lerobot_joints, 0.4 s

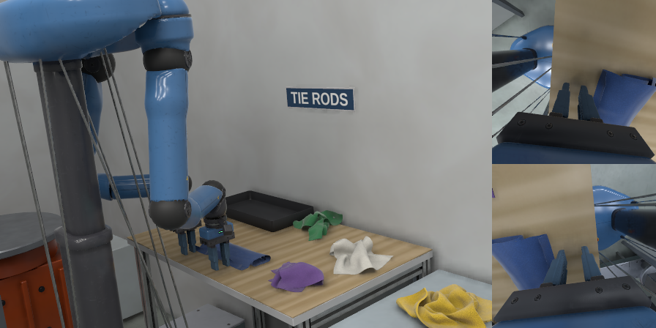R joints -38 -22 109 0 -88 -51, 252 -83 886, 0 0 -100, -100 2 0, 30. L joints -35 -23 111 0 -88 -56, 251 98 887, 0 0 -100, 100 -1 0, 20. Torso joints 845. Base. Camera -632 -1452 1544, 58 78 -22, 79 -61 -9
{"right_j1.pos": -37.8, "right_j2.pos": -21.7, "right_j3.pos": 109.4, "right_j4.pos": -0.1, "right_j5.pos": -87.6, "right_j6.pos": -51.2, "right_grip.pos": 32, "left_j1.pos": -34.8, "left_j2.pos": -23.1, "left_j3.pos": 110.6, "left_j4.pos": -0.3, "left_j5.pos": -87.6, "left_j6.pos": -56.0, "left_grip.pos": 21, "t1.pos": 845.0, "forward.pos": 0.0, "left.pos": 0.0, "turn_left.pos": 0.0}

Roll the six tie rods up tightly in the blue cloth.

{"right_j1.pos": -36.9, "right_j2.pos": -20.4, "right_j3.pos": 114.3, "right_j4.pos": -0.1, "right_j5.pos": -93.7, "right_j6.pos": -52.2, "right_grip.pos": 55, "left_j1.pos": -34.0, "left_j2.pos": -21.6, "left_j3.pos": 115.3, "left_j4.pos": -0.3, "left_j5.pos": -93.8, "left_j6.pos": -56.7, "left_grip.pos": 56, "t1.pos": 844.9, "forward.pos": 0.1, "left.pos": 0.1, "turn_left.pos": 0.0}
